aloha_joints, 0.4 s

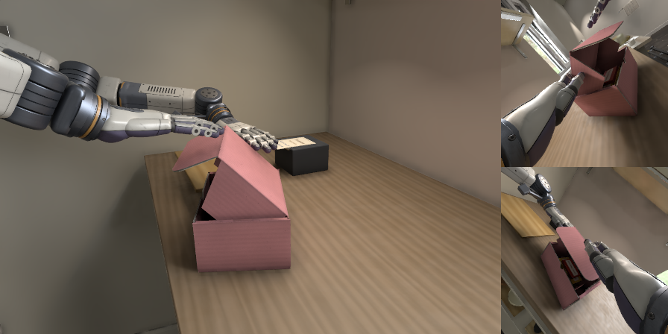R joints 86 49 -110 124 13 -48 84, 529 -87 987, 31 16 -94, 83 43 35, 30, tips 56 104 74, 26 143 97, 5 153 102, -18 145 97, -40 123 85. L joints 54 23 -49 42 117 -60 -86, 693 126 895, 15 -45 -88, -29 83 -48, 31, tips 56 -104 74, 25 -147 91, 5 -153 102, -17 -145 97, -40 -123 85. Torso joints 757. Base. Camera 538 -648 1181, 21 92 -33, 97 -23 -4
[0.942, 0.402, -0.847, 0.731, 2.045, -1.050, -1.507, 0.32, 0.056, -0.104, 0.074, 0.025, -0.147, 0.091, 0.005, -0.153, 0.102, -0.017, -0.145, 0.097, -0.040, -0.123, 0.085, 1.499, 0.858, -1.918, 2.166, 0.231, -0.832, 1.463, 0.31, 0.056, 0.104, 0.074, 0.026, 0.143, 0.097, 0.005, 0.153, 0.102, -0.018, 0.145, 0.097, -0.040, 0.123, 0.085, 0.757, 0.000, 0.000, 0.000]

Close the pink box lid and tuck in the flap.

[0.944, 0.402, -0.853, 0.734, 2.038, -1.045, -1.501, 0.31, 0.055, -0.104, 0.075, 0.028, -0.145, 0.092, 0.004, -0.153, 0.102, -0.017, -0.145, 0.098, -0.040, -0.123, 0.085, 1.432, 0.528, -1.875, 2.152, 0.280, -1.205, 1.600, 0.31, 0.056, 0.103, 0.074, 0.026, 0.143, 0.097, 0.004, 0.153, 0.102, -0.018, 0.145, 0.097, -0.039, 0.123, 0.085, 0.757, 0.000, 0.000, 0.000]
